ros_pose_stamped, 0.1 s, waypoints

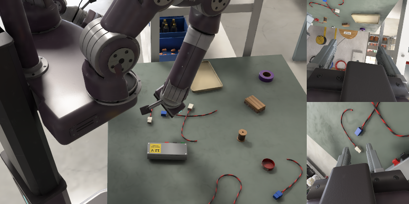R 299 -111 101, 27 47 -84, 5 -88 -48, 38. L 322 200 221, 60 -60 -54, 71 70 2, 94. Base. Camera -257 -712 908, 46 55 -69, 76 -65 -1
right_pose: {position: {x: 0.2990, y: -0.1113, z: 0.1011}, orientation: {x: -0.959, y: 0.008, z: -0.139, w: 0.247}}
right_gripper: {position: 0.0384}
left_pose: {position: {x: 0.3216, y: 0.2004, z: 0.2207}, orientation: {x: 0.343, y: 0.806, z: -0.179, w: 0.448}}
left_gripper: {position: 0.0940}
base: {forward: 0.0000, left: 0.0000, turn_left: 0.000}

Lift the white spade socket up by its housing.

right_pose: {position: {x: 0.2976, y: -0.1008, z: 0.0981}, orientation: {x: -0.962, y: -0.051, z: -0.153, w: 0.222}}
left_pose: {position: {x: 0.3216, y: 0.1998, z: 0.2208}, orientation: {x: 0.343, y: 0.806, z: -0.179, w: 0.448}}
base: {forward: -0.0007, left: 0.0008, turn_left: -0.001}
